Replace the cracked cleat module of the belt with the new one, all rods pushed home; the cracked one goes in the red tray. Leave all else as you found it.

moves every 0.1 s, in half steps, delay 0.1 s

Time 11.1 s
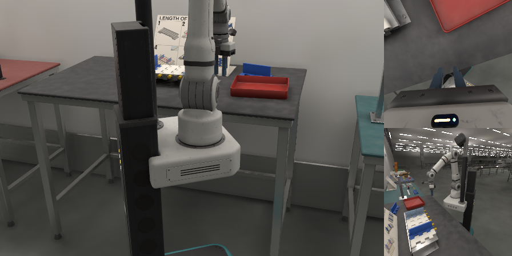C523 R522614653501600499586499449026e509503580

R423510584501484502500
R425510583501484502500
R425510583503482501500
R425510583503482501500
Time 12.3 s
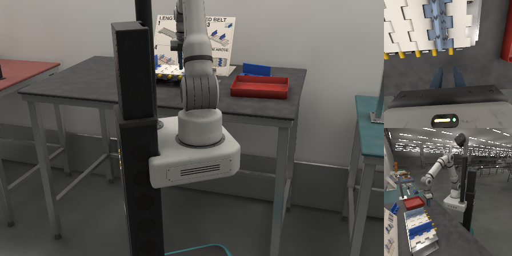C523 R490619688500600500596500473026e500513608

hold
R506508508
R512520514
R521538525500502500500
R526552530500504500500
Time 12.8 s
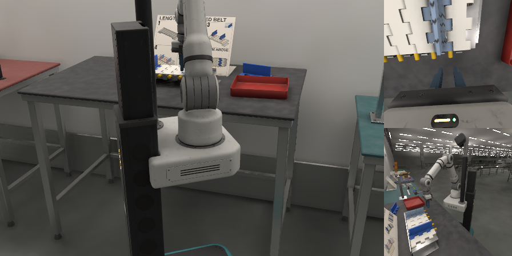C523 R492623691500600500596500472026e501515612

R519554522
R509546509
R504526503
R500512500
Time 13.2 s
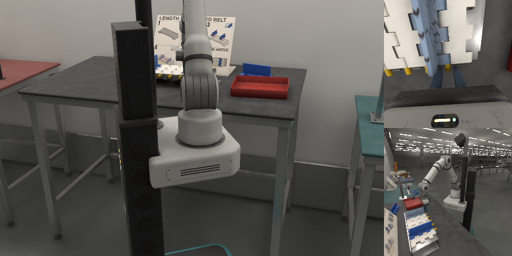C523 R495632694500600499596500471026e502520619

hold
hold
R500500500500500500474
hold
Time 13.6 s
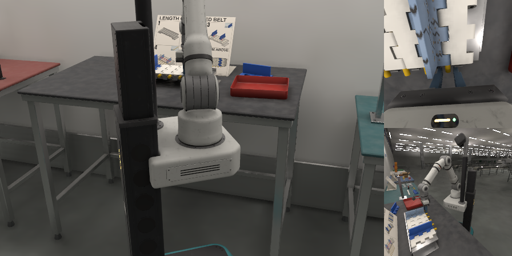C523 R495633694500600500596500471026e501520619

hold
hold
hold
hold
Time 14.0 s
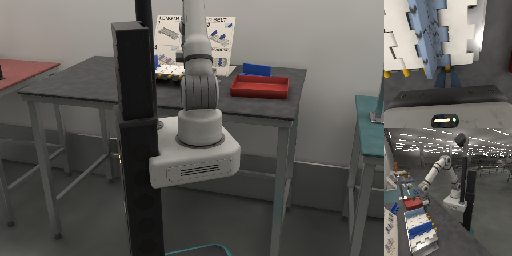C523 R495633694500600500596500471012e501520619

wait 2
R500502491
R497504481
R492504466500500500500
R486504453
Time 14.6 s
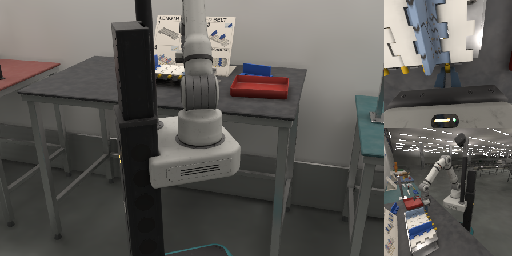C523 R494633691500600500596500471012e501518616

R480502436
R477502425
R475500421
R475500421
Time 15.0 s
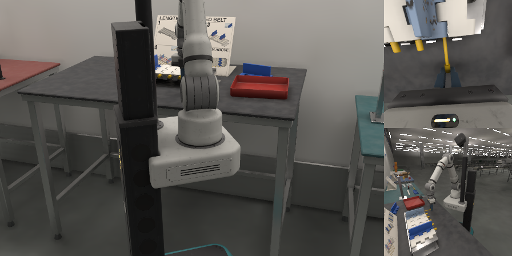C523 R490633676500600500596500471012e500513607

R475500421
R477500422
R479502430
R482508440
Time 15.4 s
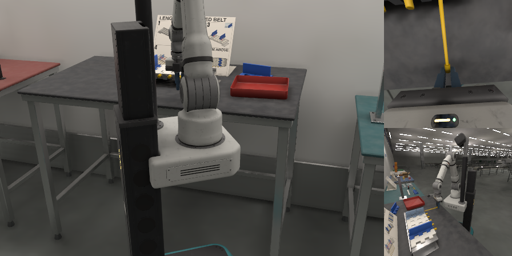C523 R485634660500600500596500471012e498508596

R488528461498500501500
R495546480496500502500
R499550494
R500540500498500501500
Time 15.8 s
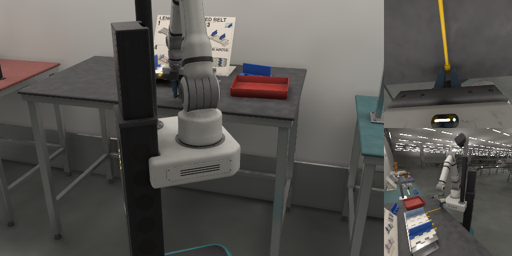C523 R483642654500600498596500471012e497509600

R500522500
R500510500500500500514
R499506498
R500502500
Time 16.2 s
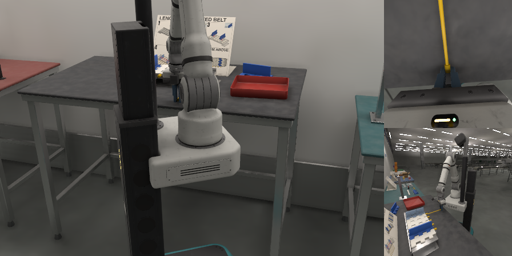C523 R483644654500600498596500471013e496510601

hold
hold
R500500500500500500486
hold
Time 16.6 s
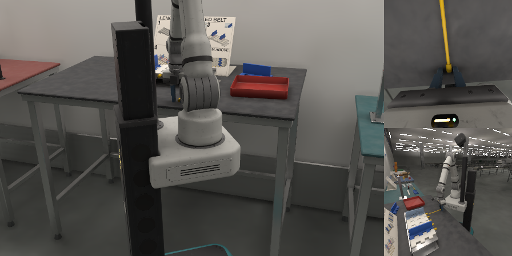C523 R483644654500600498596500471024e496510601

hold
hold
hold
R501486502500500500513
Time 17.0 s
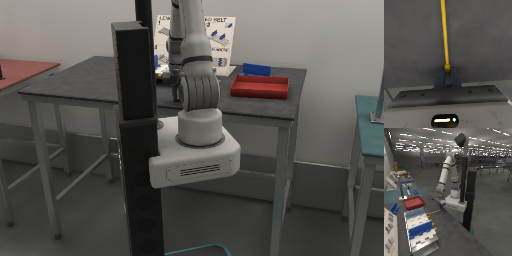C523 R483644654500600498596500471013e496510601

R500474504
R498466519
R497466539
R494470570502500499500
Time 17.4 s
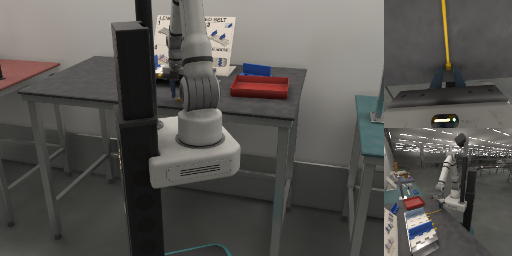C523 R483637658500600498596500471026e497509599

R492478593
R492482606
R494482610
R498486606502500499500
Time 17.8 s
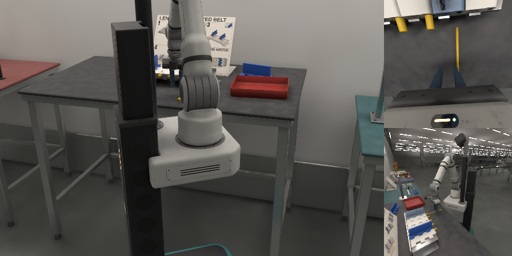C523 R481633679500600499596500471026e496515610

R504490594
R507496574
R511500555503500501500
R509502531
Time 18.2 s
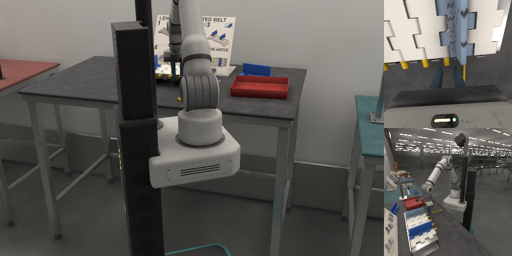C523 R483632696500600499596500471026e496521620

hold
hold
R500498500500500500474
hold
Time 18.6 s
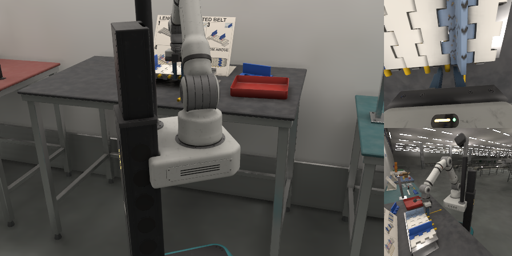C523 R483632697500600500596500471025e496522621

hold
hold
hold
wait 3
R496500487
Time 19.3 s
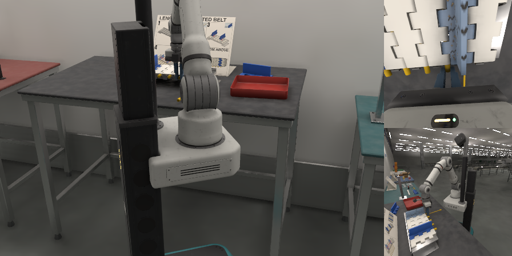C523 R483632698500600500596500471012e496522621

R492500470
R486500449
R481500434
R477500425
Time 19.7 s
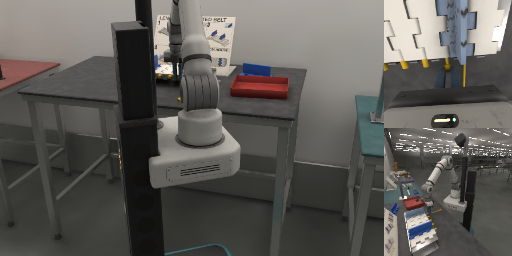C523 R481632690500600500596500471012e495518615

R475498421
R477498422
R477500426500500500500
R483504444502500499500
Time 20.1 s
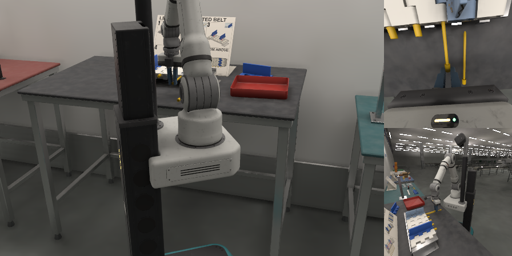C523 R476632674500600500596500471012e494512604

R489510463505500497500
R497516484510500497500
R498518496512500497500
R500512500510500497500
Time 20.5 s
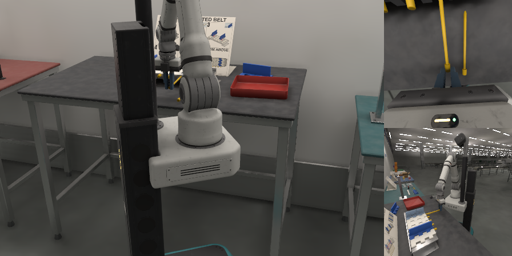C523 R474634667502600506596500471012e493510601

R500504500504500500514
hold
R501500502500500500500
R500500500
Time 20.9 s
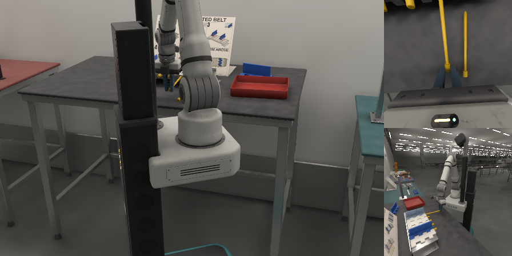C523 R474635667502600509596500471023e493510600

hold
hold
hold
R500490504
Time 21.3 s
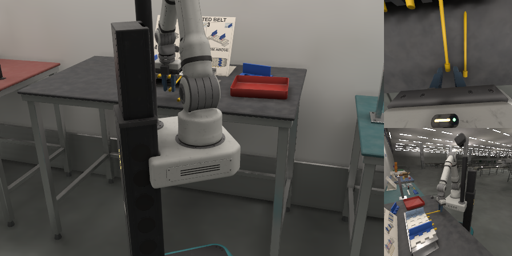C523 R474636667503600509596500471026e493510600

R503478510498500501500
R511462523496500502500
R520456537494500501500
R532464556492500502500
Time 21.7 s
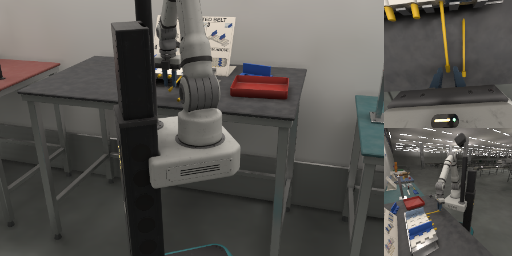C523 R476628672502600506596500471026e495510600

R543480570492500502500
R551492582492500502500
R550496589494500501500
R544498594
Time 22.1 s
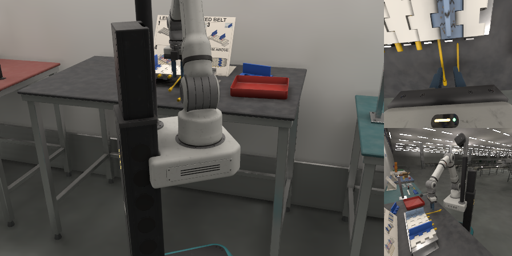C523 R486626688500600500596500471026e498515611

R538500595498500501500
R533502595
R529504591
R522504572502500499500
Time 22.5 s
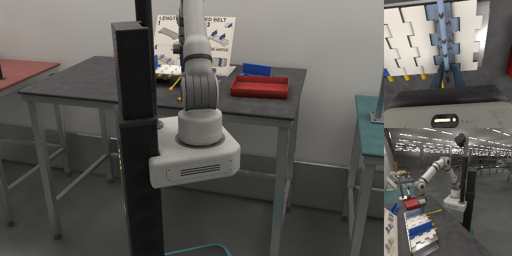C523 R493626708500600499596500471026e501525626

R515502548
R508500525
R502500513
R499500503
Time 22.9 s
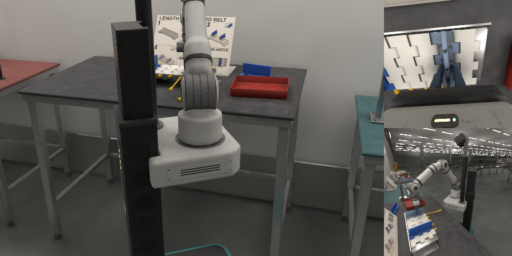C523 R495626715500600499596500471026e501530631

hold
R499498498500500500474
R500500500
hold
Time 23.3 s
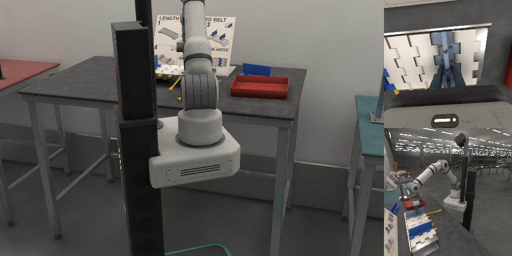C523 R495626715500600499596500471022e501530631

hold
hold
hold
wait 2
R500486500
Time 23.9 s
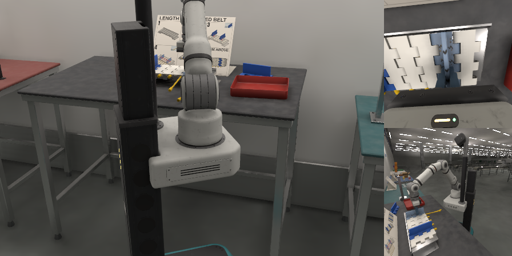C523 R495626715500600499596500471008e501530631

R500472500
R499454498
R501444497
R511448495
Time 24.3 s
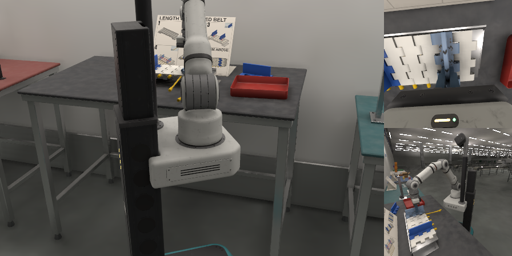C523 R495618715500600499596500471008e501527628

R524460490
R548484479
R568500467
R586508458
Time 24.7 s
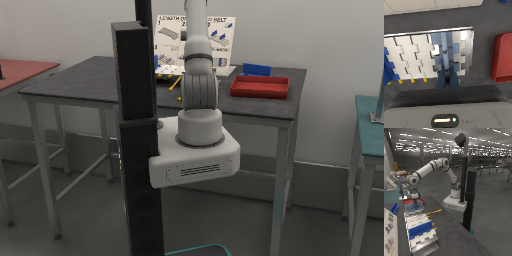C523 R504614711500600500596500471008e506523624

R596510455
R600510453
R600510453
R600510453
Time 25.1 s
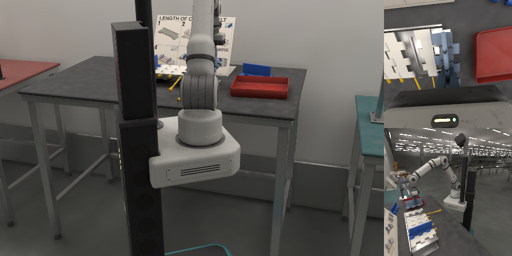C523 R525616701500600500596500471008e514519617

R600510453
R598510454
R596510455
R588510457
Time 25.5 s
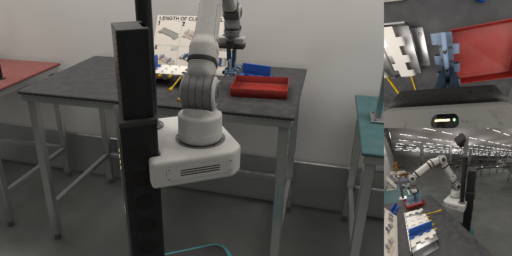C523 R546619692500600500596500471008e522517613

R577512462
R554518474
R530524488
R511520495
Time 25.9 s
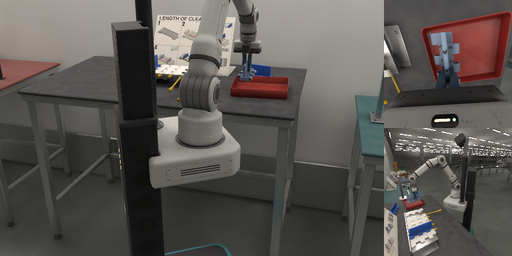C523 R558623686500600500596500471008e527518611

hold
R500500500
hold
hold
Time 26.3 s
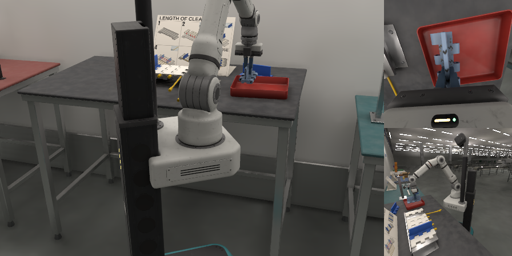C523 R559624686500600499596500471008e528518612

hold
R499508498
R499522498
R500540500
R501550502
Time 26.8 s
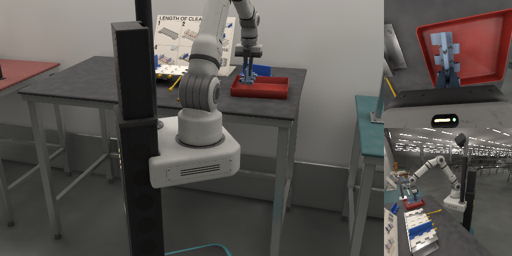C523 R558627686500600499596500471008e529519614

R500546500
R500534500
R499518498
R500508500500500500518
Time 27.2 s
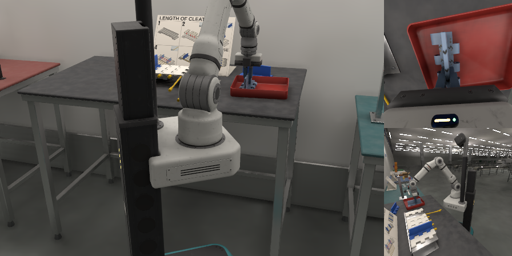C523 R558636686500600499596500471008e530522617

hold
R500500500
hold
hold
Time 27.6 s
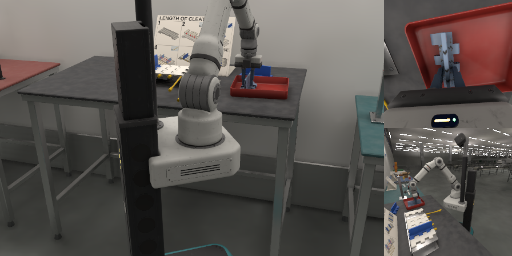C523 R558637686500600499596500471026e530522617

hold
R500486500
R500470500
R500446500
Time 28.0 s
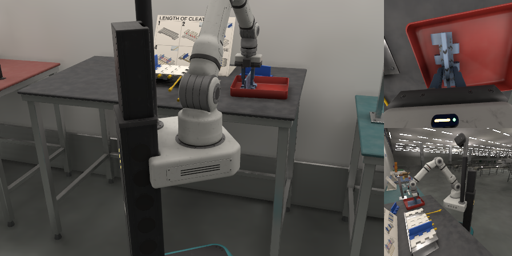C523 R559634686500600499596500471026e530521616

R501432502502498499500
R504438509503492501500
R509454518503486501500
R513476531504478503500
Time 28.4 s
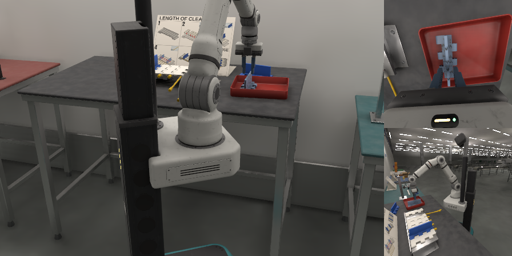C523 R559622688500600501597500476026e528518612

R518490540505470502500
R520498546506466504500
R522500549508464503500
R522500549508462503500
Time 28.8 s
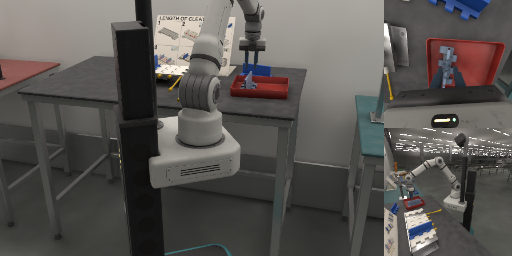C523 R563620697497600505600503500026e531522617

R521498548508462503500
R522498549508462503500
R522500549508462503500
R519500548508462503500
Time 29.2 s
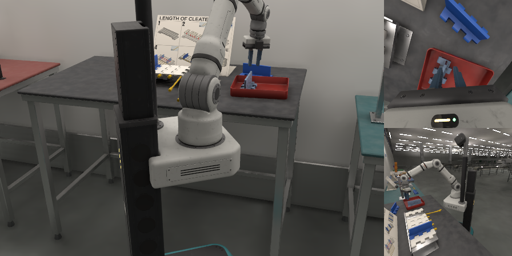C523 R568620708493599509596505529026e536529623

R519498548508464503500
R519498548508464503500
R521500548508464503500
R521500548508462503500
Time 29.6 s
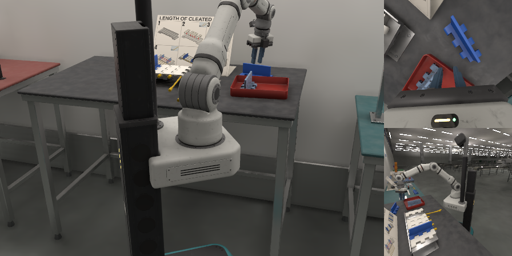C523 R572620718487599512584504554026e541538630

R521498548508462503500
R521498548508464503500
R521500548508464503500
R518500545508466503500
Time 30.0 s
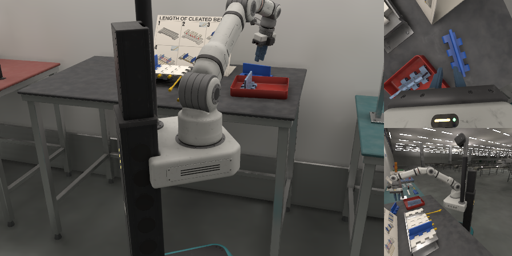C523 R577619728482598513566502575026e546552638

R515502539508470503500
R511510526505480502500
R508520516503488501500
R504518507
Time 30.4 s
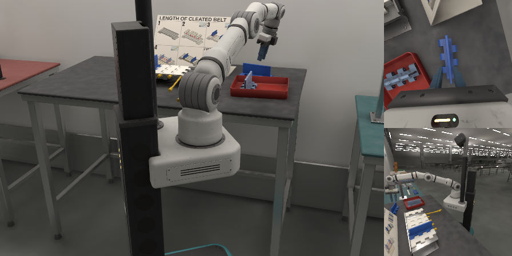C523 R579622734478597513553500585026e550566643

R501512502
hold
hold
hold
R498510501
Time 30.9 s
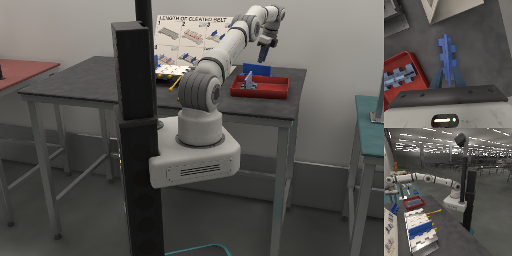C523 R579623734478597513553500585026e550567644

R497522504
R492544506
R488560508
R487558509
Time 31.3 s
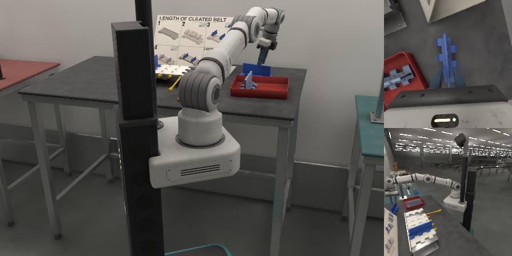C523 R578630735478597513553500585026e549569645

R490544507
R495524503
R498510501
hold
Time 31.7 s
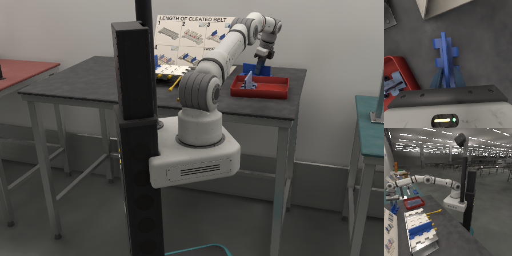C523 R576638736478597513553500585026e549571646

R500500500500500500474
hold
hold
hold
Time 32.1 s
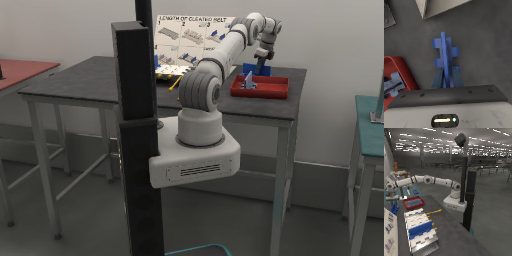C523 R576638737478597513553500585011e549571646

hold
hold
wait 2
R500486500
R500470500
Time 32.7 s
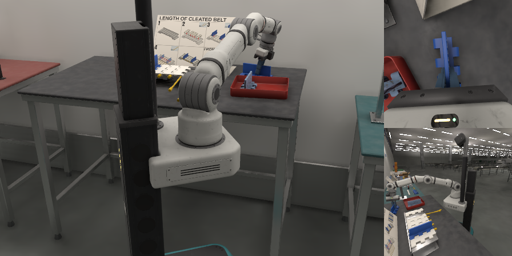C523 R577637737478597513553500585008e549571646

R497440499
R495416498
R488400497500506500500
R475402494501512502500
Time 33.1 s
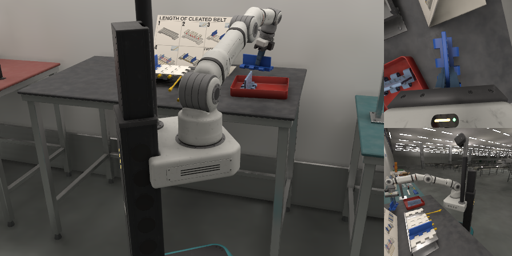C523 R575622736479597513554500584008e548566644

R454420492501520502500
R437446484500528500500
R424474481499534498500
R420492481500536500500
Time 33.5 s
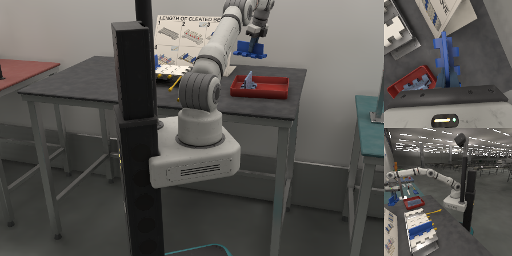C523 R563610734482597518569500572008e539546637

R417502480500538500500
R419504480500538500500
R418504478500538500500
R417506480500538500500
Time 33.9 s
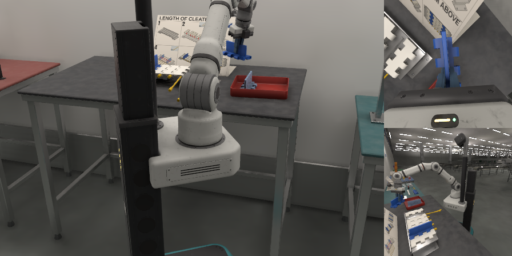C523 R546611729487597522587500550008e527532630

R417506480500538500500
R417506480500538500500
R418506478500538500500
R419506480501538502500
